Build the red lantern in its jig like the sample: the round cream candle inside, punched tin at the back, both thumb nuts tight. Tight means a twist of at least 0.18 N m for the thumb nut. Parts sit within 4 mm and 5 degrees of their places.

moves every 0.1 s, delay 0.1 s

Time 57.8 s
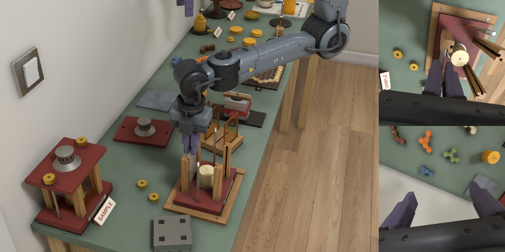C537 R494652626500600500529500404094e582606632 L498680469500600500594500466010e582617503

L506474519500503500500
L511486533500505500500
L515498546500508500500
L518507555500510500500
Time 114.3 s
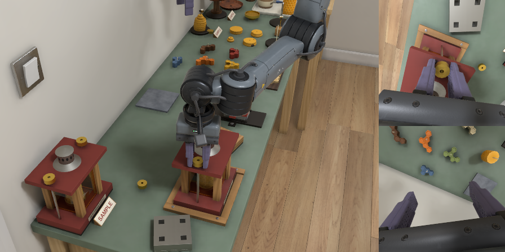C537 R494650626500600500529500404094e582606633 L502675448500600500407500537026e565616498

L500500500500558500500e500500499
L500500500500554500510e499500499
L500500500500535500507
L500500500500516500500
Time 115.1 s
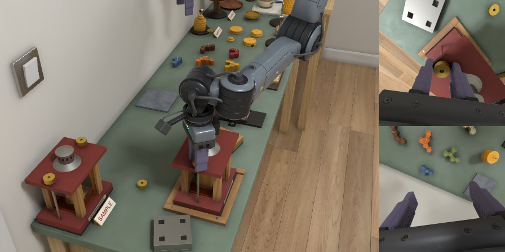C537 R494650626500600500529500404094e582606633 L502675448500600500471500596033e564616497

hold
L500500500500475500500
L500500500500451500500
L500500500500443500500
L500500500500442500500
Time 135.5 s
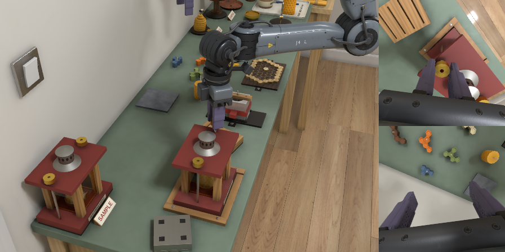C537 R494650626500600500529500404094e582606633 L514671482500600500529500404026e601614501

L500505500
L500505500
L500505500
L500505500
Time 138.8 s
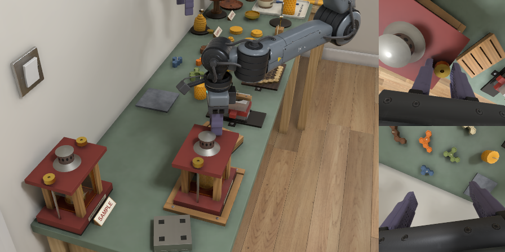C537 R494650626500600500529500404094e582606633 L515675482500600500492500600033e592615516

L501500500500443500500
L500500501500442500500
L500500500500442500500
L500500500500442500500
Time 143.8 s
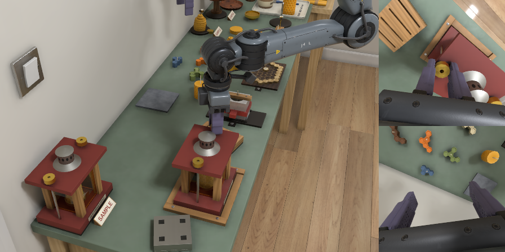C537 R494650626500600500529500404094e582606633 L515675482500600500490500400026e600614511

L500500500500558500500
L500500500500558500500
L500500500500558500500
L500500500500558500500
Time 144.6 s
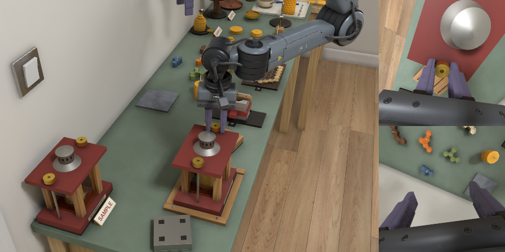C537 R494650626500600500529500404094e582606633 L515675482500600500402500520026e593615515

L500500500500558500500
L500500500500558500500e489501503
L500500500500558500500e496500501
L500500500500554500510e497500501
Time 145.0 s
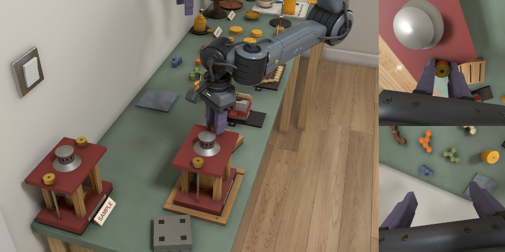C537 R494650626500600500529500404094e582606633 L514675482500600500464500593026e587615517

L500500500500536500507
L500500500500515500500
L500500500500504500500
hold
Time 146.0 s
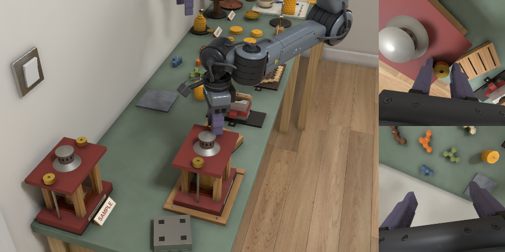C537 R494650626500600500529500404094e582606633 L514675482500600500471500596033e587615517

L500500500500442500500
L500500500500442500500
L500500500500442500500
L500500500500442500500
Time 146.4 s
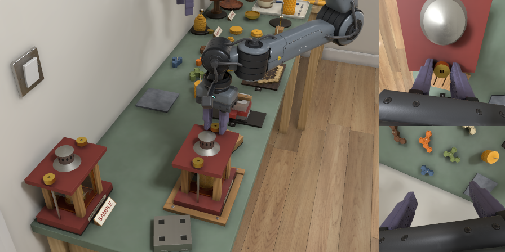C537 R494650626500600500529500404094e582606633 L515675482500600501404500527033e595614515

L500500500499442500500
L500500500499442500500
L500500500500442500500
L500499500500442500500
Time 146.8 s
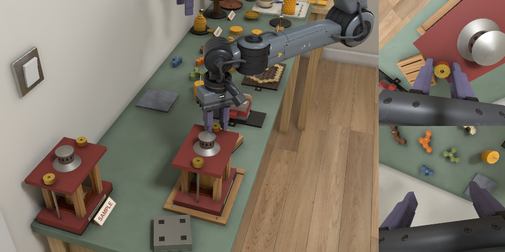C537 R494650626500600500529500404094e582606633 L514675482500600500418500442033e599614512

L500500500500442500500
L500500500500442500500
L500500500500442500500
L500500500500443500500
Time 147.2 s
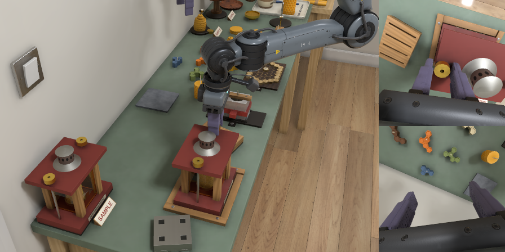C537 R494650626500600500529500404094e582606633 L514675482500600500494500400033e601614509

L500500500500442500500
L500500500500442500500
L500500499500442500500
L500500500500442500500
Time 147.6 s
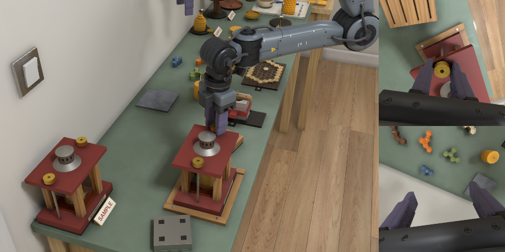C537 R494650626500600500529500404094e582606633 L515675482500600500566500425033e601614507

L500500500500442500500
L500500500500443500500e492502485
L500500500500442500500
L500500500500442499500
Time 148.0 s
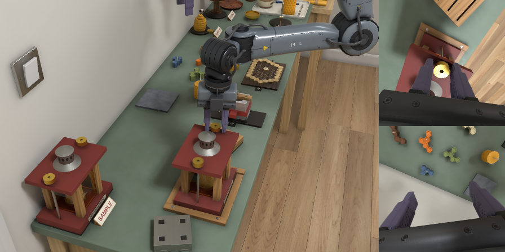C537 R494650626500600500529500404094e582606633 L515675482500600500599500515033e598615500

L500500500500442499500
L500500499500442500500
L500500500500442500500e495501495
L500500501500443500500e499500499
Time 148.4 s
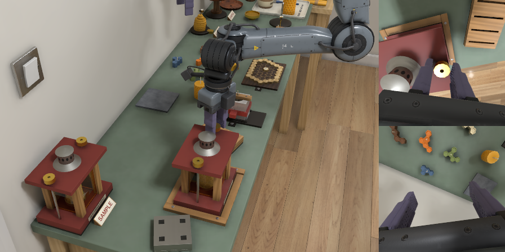C537 R494650626500600500529500404094e582606633 L514675482500600500550500586033e594615496

L500500500500446500481e500500500
L500500499500464500500
L500500500500485500500
L500500500500496500500
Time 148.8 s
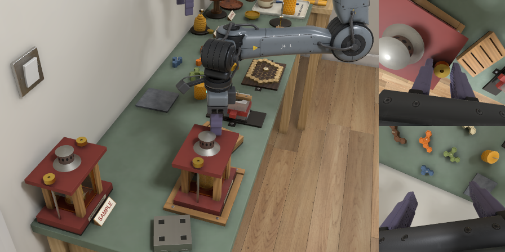C537 R494650626500600500529500404094e582606633 L514675482500600500499500600028e594615495

hold
hold
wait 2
L500500500500525500500
L500500500500549500500
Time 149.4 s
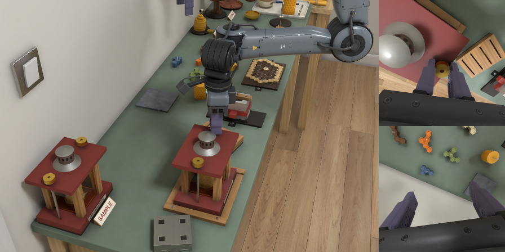C537 R494650626500600500529500404094e582606633 L514675482500600500512500599026e594615496

L500500500500557500500
L500500500500558500500
L500500500500558500500
L500500500500558500500
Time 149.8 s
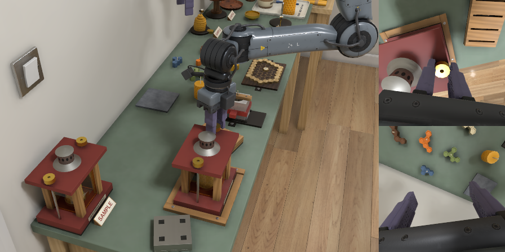C537 R494650626500600500529500404094e582606633 L514675482500600500578500563026e597615500

L500500500500558500500
L500500500500558500500
L500500500500558500500
L500500500500558500500
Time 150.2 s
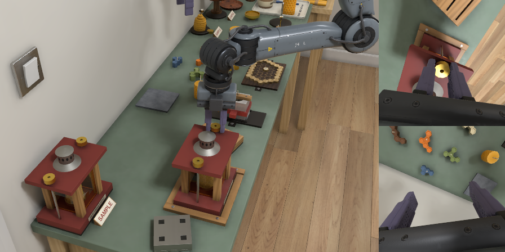C537 R494650626500600500529500404094e582606633 L514675482500600500595500468026e601614506

L500500500500558500500
L500500500500558500500
L500500500500558500500
L500500500500558500500
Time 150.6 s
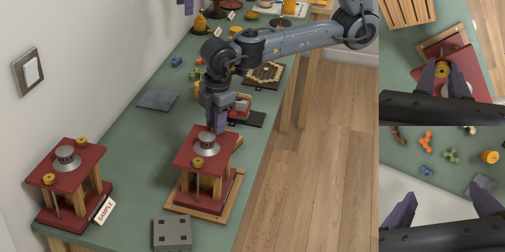C537 R494650626500600500529500404094e582606633 L515675482500600500535500406026e601614509

L500500500500558500500
L500500500500558500500
L500500500500558500500
L500500500500558500500
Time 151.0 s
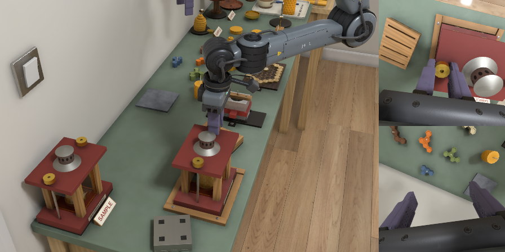C537 R494650626500600500529500404094e582606633 L515675482500600500449500414026e599614512

L500500500500558500500
L500500500500558500500
L500500500500558500500
L500500500500558500500
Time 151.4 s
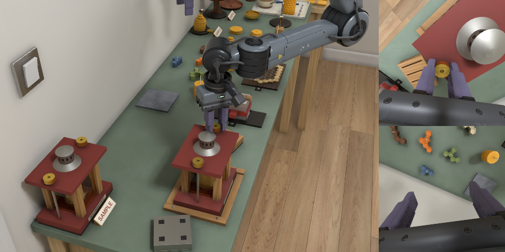C537 R494650626500600500529500404094e582606633 L515675482500600500403500475026e596614514

L500500500500558500500
L500500500500558500500
L500500500500558500500
L500500500500558500500e489501503
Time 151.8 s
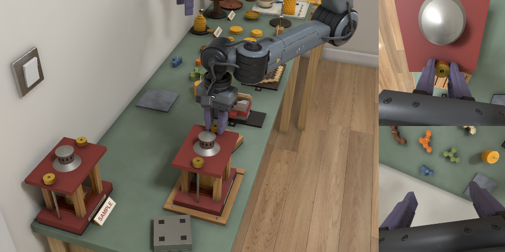C537 R494650626500600500529500404094e582606633 L515675482500600500420500560026e590615516

L500500500500558500500e496500501
L500500500500554500510e497500501
L500500500500536500507
L500500500500515500500
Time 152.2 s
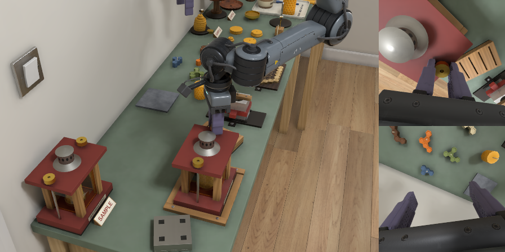C537 R494650626500600500529500404094e582606633 L515675482500600500493500600026e586615517

L500500500500504500500
hold
hold
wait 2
L500500500500475500500
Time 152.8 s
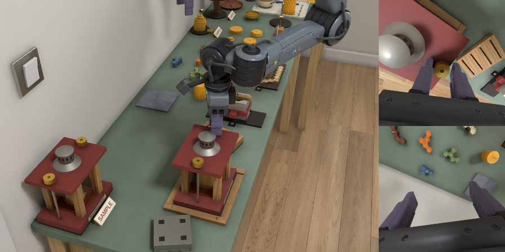C537 R494650626500600500529500404094e582606633 L515675482500600500497500600033e586615517

L500500500500451500500
L501500500500443500500
L500500500500442500500
L500500500500442500500
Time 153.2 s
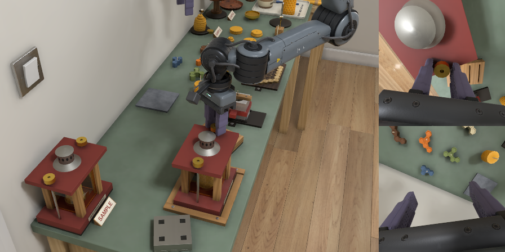C537 R494650626500600500529500404094e582606633 L515675482500600500425500566033e592615515

L500500500500442500500
L500500500500442500500
L500500500499442500500
L500500500499442500500
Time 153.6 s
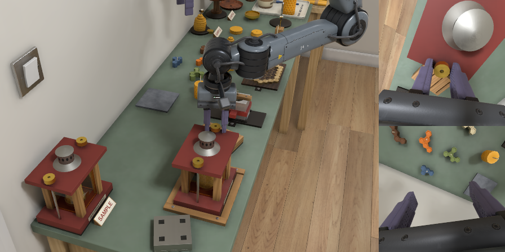C537 R494650626500600500529500404094e582606633 L514675482500600500400500494033e596614514

L500500500500442500500
L500500500500443500500
L500500500500443500500
L500500500500442500500
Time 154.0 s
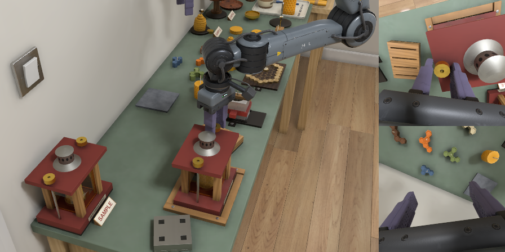C537 R494650626500600500529500404094e582606633 L515675482500600500451500413033e600614511

L500500500500442500500
L500500500500442500500
L500500500500442500500
L500500500500442500500
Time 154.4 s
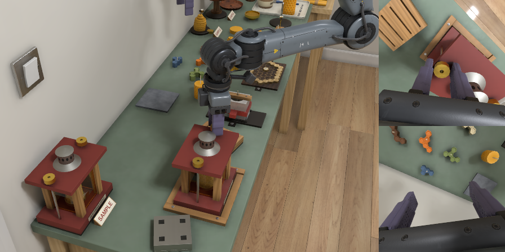C537 R494650626500600500529500404094e582606633 L515675482500600500538500407033e601614508

L500500499500442500500
L500500500500442500500
L500500501500442500500e494502485
L500500500500443499500
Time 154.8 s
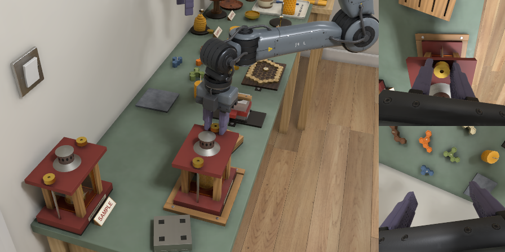C537 R494650626500600500529500404094e582606633 L515675482500600500592500461033e600614505

L500500499500442499500
L500500499500442500500
L500500500500442500500
L500500501500442500500
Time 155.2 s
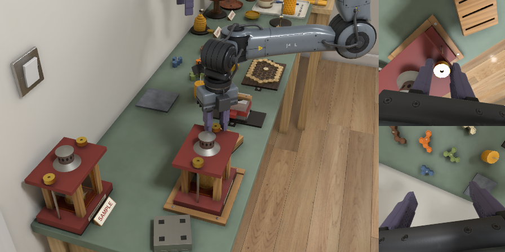C537 R494650626500600500529500404094e582606633 L515675482500600500588500547033e596615499

L500500500500443500500e495500492
L500500500500442499500e499500497
L500500500500446499481e500500499
L500500499500465500500
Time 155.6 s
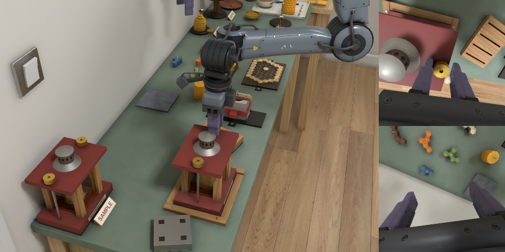C537 R494650626500600500529500404094e582606633 L515675482500600500511500599033e594615496

L500500500500484500500
hold
hold
hold
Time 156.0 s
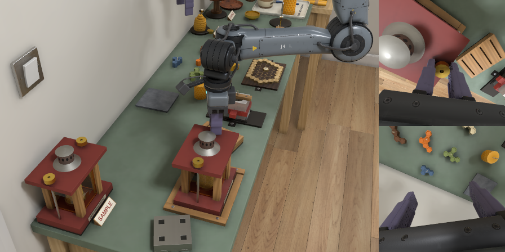C537 R494650626500600500529500404094e582606633 L514675482500600500497500600026e593615495

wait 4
L501500501
hold
hold
L501500501500525500500
L501500501500549500500
L501500501500558500500
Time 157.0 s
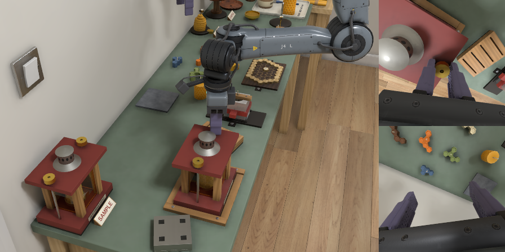C537 R494650626500600500529500404094e582606633 L514675482500600500512500599026e594615496

L501500501500559500500
L501500501500559500500
L501500501500559500500
L501500501500559500500
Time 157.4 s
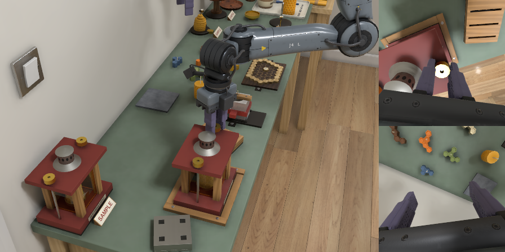C537 R494650626500600500529500404094e582606633 L514675482500600500584500554026e598615501

L501500500500559500500
L501500500500559500500
L501500500500560500500
L501500501500559500500
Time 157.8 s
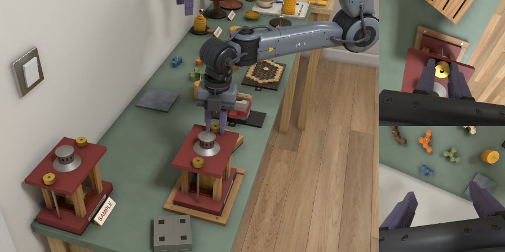C537 R494650626500600500529500404094e582606633 L515675482500600500595500469026e601614505

L500500501500559500500
L500500501500559500500
L500500500500559500500
L500500500500558500500
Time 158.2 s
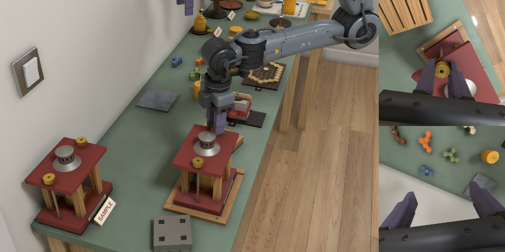C537 R494650626500600500529500404094e582606633 L515675482500600500535500406026e601613509

L500500501500558500500
L500500501500558500500
L500500501500558500500
L500500501500558500500
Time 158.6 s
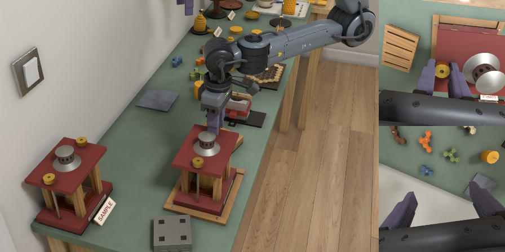C537 R494650626500600500529500404094e582606633 L515675482500600500439500420026e598614513

L500500501500559500500
L500500501500558500500
L501500501500558500500
L501500501500558500500
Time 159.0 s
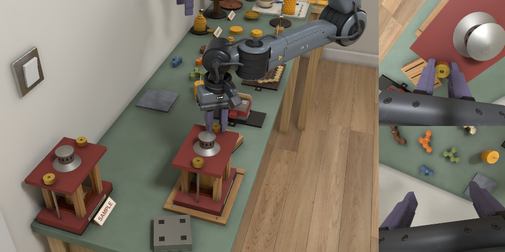C537 R494650626500600500529500404094e582606633 L515675482500600500401500486026e594614515

L501500501500558500500
L500500501500558500500
L501500500500558500500e492501502
L501500500500558500500e499500500
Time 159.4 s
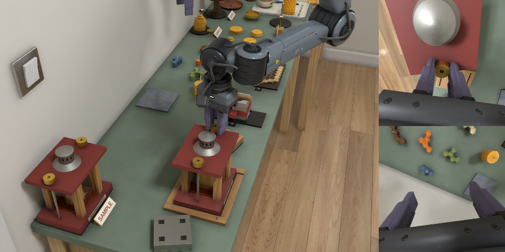C537 R494650626500600500529500404094e582606633 L515675482500600500427500568026e588615516

L501500500500554500510e499500500
L501500500500536500507
L501500500500515500500
L501500500500504500500
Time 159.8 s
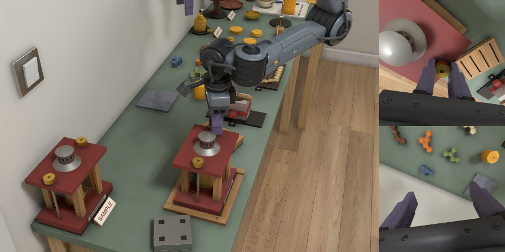C537 R494650626500600500529500404094e582606633 L515675482500600500493500600026e587615516

hold
hold
hold
hold
L499500500500475500500
